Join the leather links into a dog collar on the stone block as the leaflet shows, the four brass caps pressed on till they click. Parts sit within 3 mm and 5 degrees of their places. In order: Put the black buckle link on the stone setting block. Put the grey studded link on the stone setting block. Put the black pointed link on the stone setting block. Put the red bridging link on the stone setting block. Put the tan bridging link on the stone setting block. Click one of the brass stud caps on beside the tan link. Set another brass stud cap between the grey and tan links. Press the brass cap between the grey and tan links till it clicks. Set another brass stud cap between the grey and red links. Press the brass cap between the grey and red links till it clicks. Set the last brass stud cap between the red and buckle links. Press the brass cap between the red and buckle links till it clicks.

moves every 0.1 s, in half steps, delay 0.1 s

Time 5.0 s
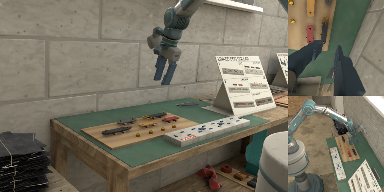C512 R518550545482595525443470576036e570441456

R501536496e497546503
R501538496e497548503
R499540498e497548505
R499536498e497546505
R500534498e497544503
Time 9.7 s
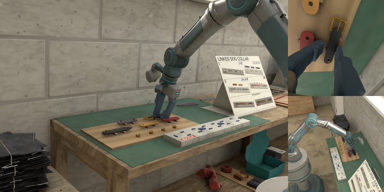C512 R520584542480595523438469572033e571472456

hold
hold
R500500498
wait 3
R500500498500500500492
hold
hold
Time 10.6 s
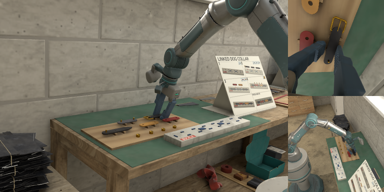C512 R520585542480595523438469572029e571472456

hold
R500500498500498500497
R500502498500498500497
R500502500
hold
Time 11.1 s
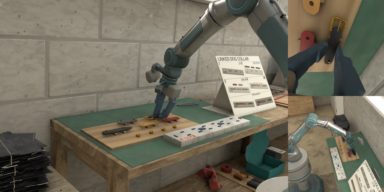C512 R520584542480595523437470572023e571472456

hold
R500488500
R500470498
R504442493
R509428482
R523444454
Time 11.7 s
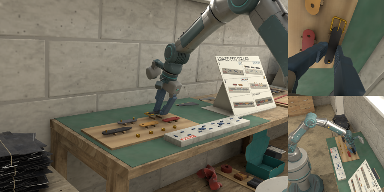C512 R520578542480595523437470572023e572470454

R536468427
R544486412
R545494408500502500500
R547498408
R547498408500500500500
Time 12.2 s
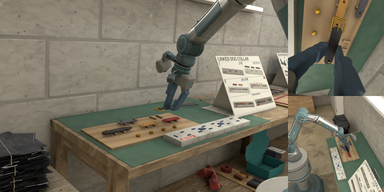C512 R529571524480595524438469572023e580456438

R547498408
R544498412
R537506425496500499500
R531518442493500496500
R519532463488500491500
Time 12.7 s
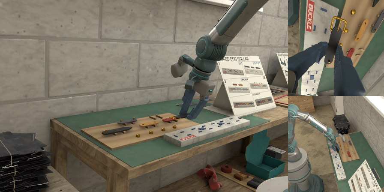C512 R541571501479595524438468572023e589448422

R511538480486500488500
R504534491486500488500
R503526495490500491500
R503514497495500495500
hold
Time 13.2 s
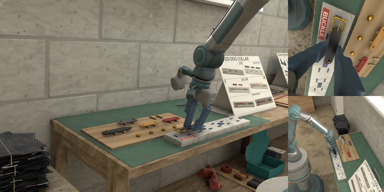C512 R544580495488598514436481574023e585450427

R500496498
hold
hold
hold
R501504496
R503508495500502502500
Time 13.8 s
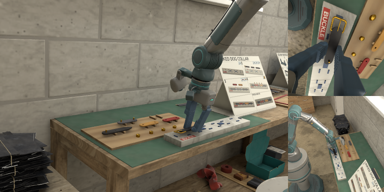C512 R545581495489598513436482574023e585450428

R503508495
R502506499
R500504500
R498502500
R498500500
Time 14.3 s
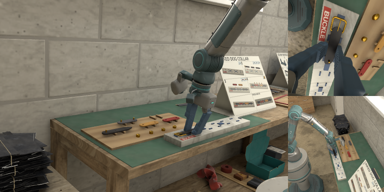C512 R545583495488598513436482575023e585451429

R498502500
hold
hold
R500502498500498500506
hold
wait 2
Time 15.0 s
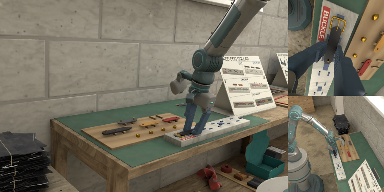C512 R544583496488598514436482575027e584451429

hold
hold
R501486496
R499466498
R485442504
R466432512501500502500
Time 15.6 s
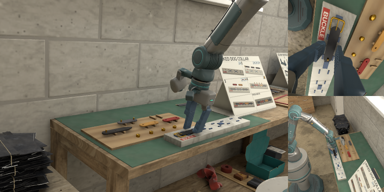C512 R544580495488598513436482575029e585450427

R436452526505500503500
R409480536507500506504
R395496540507500506500
R395498542509500506506
R397498541510500509500
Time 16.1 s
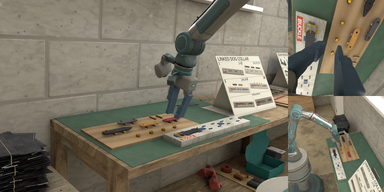C512 R525570503485597517436478574033e579452429

R395498540508500508500
R395498542508500508500
R397500541508500508500
R411510536507500506500
R427522528505500505503
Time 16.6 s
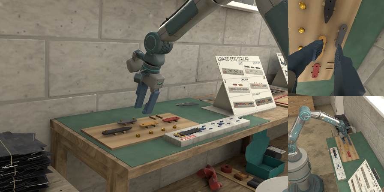C512 R497570514480595524438469572035e565461437

R457532516500498500500
R484534506497500497500
R498520501
hold
hold
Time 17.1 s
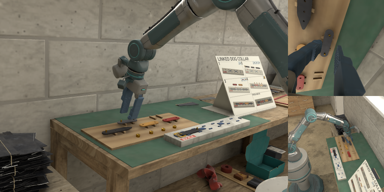C512 R486578519480595523438470572038e556470443

R502498499
hold
hold
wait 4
R502498500
hold
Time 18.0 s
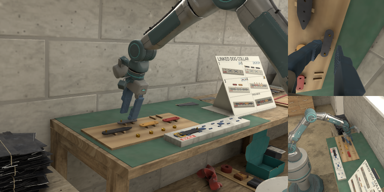C512 R486578519480595523438469572038e557470443

hold
hold
R504506493498500500496
R505514487498502500495
R505520489
R503520495
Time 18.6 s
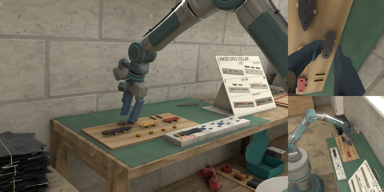C512 R487580517480595523439470573033e556470443

R503516497
R503510497
R508504494
R511500488500500500496
R511498488
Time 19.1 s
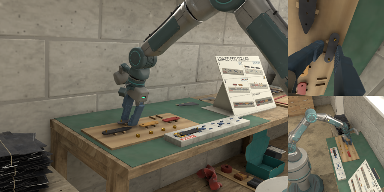C512 R488584516480595523439470573033e556471444

R506498491
R503500497
R500502498
hold
hold
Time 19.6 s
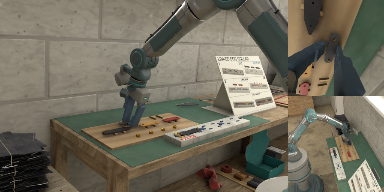C512 R489585515481595523438470573029e556470443

R502498500
hold
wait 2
R500498498502500500492
hold
R500498498500500500500
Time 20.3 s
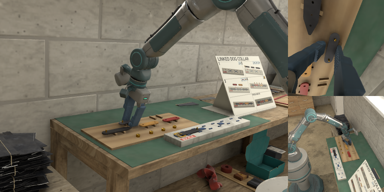C512 R489585515480595523439470573029e556470443

hold
R502498499500500500497
hold
hold
R502482499
R502462499
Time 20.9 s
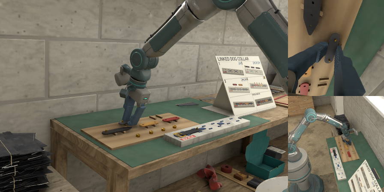C512 R489585515480595523439470573023e556470443

R508436500
R521426499
R551440500
R585468498
R605488499
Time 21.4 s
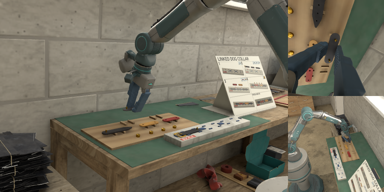C512 R494571515480595523439469573023e563463438

R607494499
R607498499500498500500
R605498499
R605498499500500500500
R605498499
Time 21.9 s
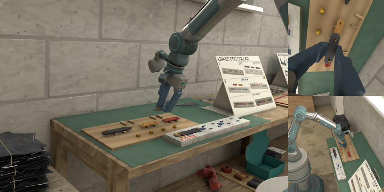C512 R523569515479595524438469572023e578454434

R607498499500500500500
R605496499
R606496497
R601500498500500498500
R589508499
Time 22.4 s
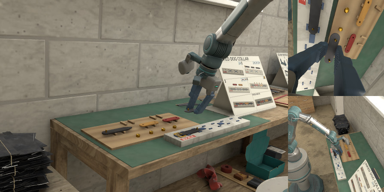C512 R552569516478595524438468572023e591450429

R571520497497500495500
R544534496490500489500
R522544495485500486500
R507542496487500487500
R501532496490500489500
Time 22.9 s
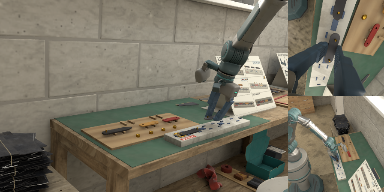C512 R568577516484597518436476573023e595451434

R501516496
R500502498
hold
hold
hold
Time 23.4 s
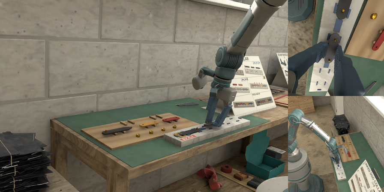C512 R568581515488598513436482574023e593454438

hold
R499498498
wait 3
R499500496
R500504498500502500500
R500506498
R500506498
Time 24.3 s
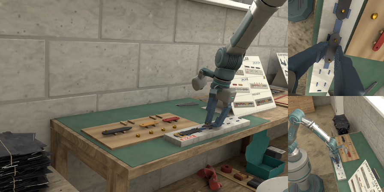C512 R568582515488598513436482575023e593454439

R499504498
R498500500
R498500500
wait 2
R498500500500500500506
hold
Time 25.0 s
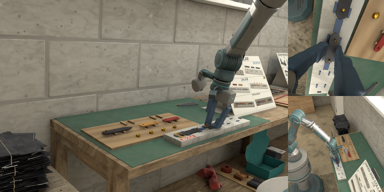C512 R568583515488598513436482575023e593454440

hold
hold
hold
hold
R501484494
R499464494
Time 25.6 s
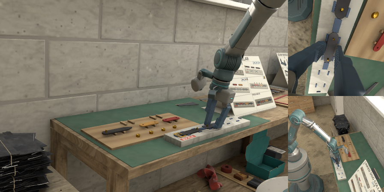C512 R568583516489599513436483575029e592455440

R489436495502500500500
R473424491
R439444481503500503500
R408474473505500503503
R392492470503500503500
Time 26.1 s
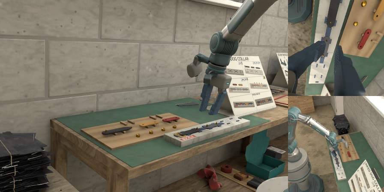C512 R558569513487598515436480575029e592450431

R390496469503498505500
R393498468505498505500
R393498468505500505500
R393498468505500505500
R392498470505500505500
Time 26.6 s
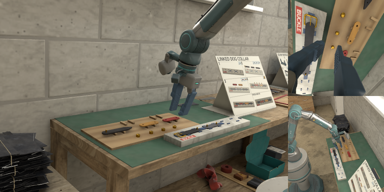C512 R529568505485597519437476574032e583451428

R392498470504500507503
R392498470504500507500
R393500468505498505500
R392498470505498505500
R392498470505500505500
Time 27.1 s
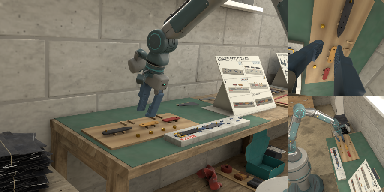C512 R499568497481595523437470572035e570454426

R398500471505500505500
R417518476
R443536482498498501503
R471542491494498499500
R493536496495500497500
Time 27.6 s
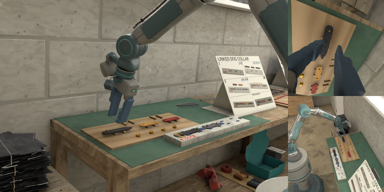C512 R477574490480595524438468572035e557461427

R502520499
hold
hold
hold
hold
hold
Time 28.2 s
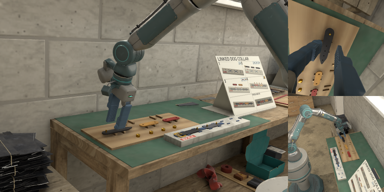C512 R476578490481596522437470572038e553464429

hold
R504498501
R506498501
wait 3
R504506493500502500496
R507516487500502500495
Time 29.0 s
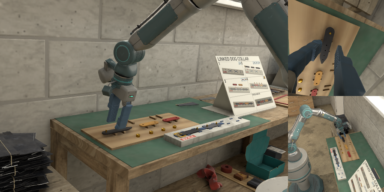C512 R477578490481596523438470572038e554464429

R507520489
R503518495
R502516499
R504512499
R508504494
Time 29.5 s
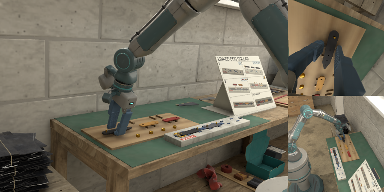C512 R477584488481596523438471573033e552465429

R511498488500500502496
R511496488
R508498494
R505502497
R502504500
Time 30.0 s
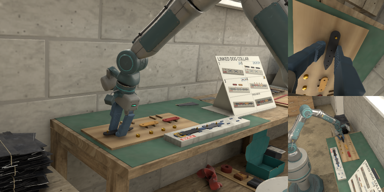C512 R479584486480595522438470573029e553464429

hold
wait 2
R500500500500500500492
hold
R502500499
hold
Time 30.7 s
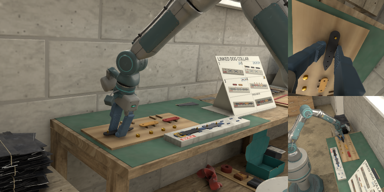C512 R479585487480595522438470573023e553464429

R502500499500500500496
hold
hold
hold
R502482499
R502462499
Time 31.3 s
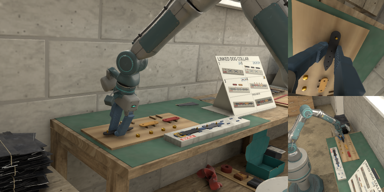C512 R479585487480595522438470573023e553464429

R504434501
R512420503
R541430516
R571452530
R591476539
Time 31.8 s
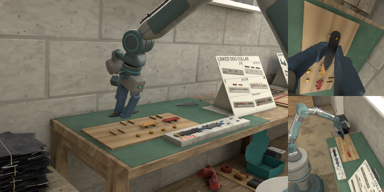C512 R485568489480595523438470573023e561458425

R599490543
R601498543502500500500
R599498541
R599498541
R599498541
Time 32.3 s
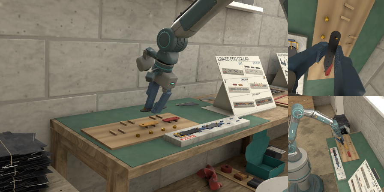C512 R511567501479595523438469572023e575452426

R599498541
R599496543
R599498543502500500500
R599498541
R597498540
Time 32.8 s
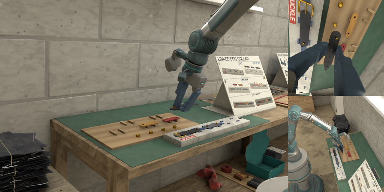C512 R538567513478595523438468572023e586450428

R597498540
R597498542502500499500
R599498541
R599496541
R597496540
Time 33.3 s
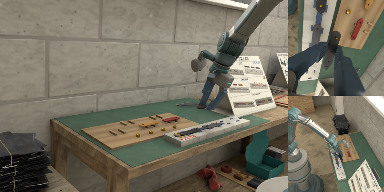C512 R565567525478595524438467572023e595451432

R597498540502500500500
R593502539
R577512531499500498500
R556526522496500493500
R533542510490500489500
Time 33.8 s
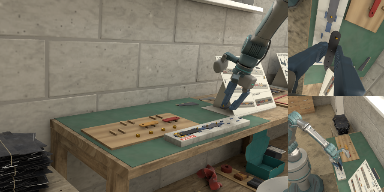C512 R589569535478595523438468572023e604454440

R516550500487502487500
R505548497487502487500
R501538494490500489500
R501518496
hold
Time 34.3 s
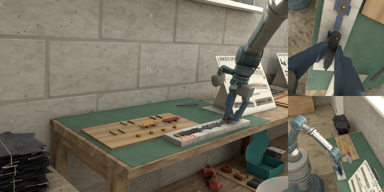C512 R592581536488598513436482574023e603460451

R499498496500500500500
R499498496
hold
R500500498
R500506498
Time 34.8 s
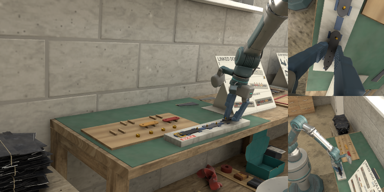C512 R592581536488598513436482574023e603461451

R500508498
R499506498500502500500
R499502498
R499500498
R498500500
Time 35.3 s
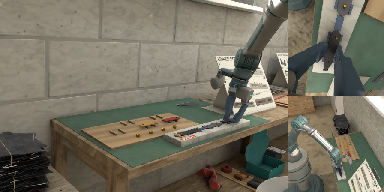C512 R592583536489598513436483575023e602461452

R498502500
hold
hold
R499500498
R499498498
R499500498
hold
R499502498
hold
hold
R499502498500500500510
R499502498500500500506
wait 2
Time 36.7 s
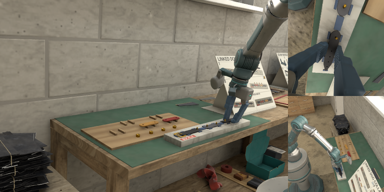C512 R592583536489598513436483575023e602461452

hold
hold
R499504494500500502500
hold
hold
R499486494
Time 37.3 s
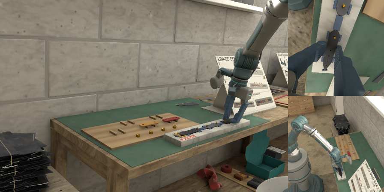C512 R592583536489598513436483575027e602461452

R497466495
R484440498
R464432497503500503500
R431452496505500503500
R402480495507500506504
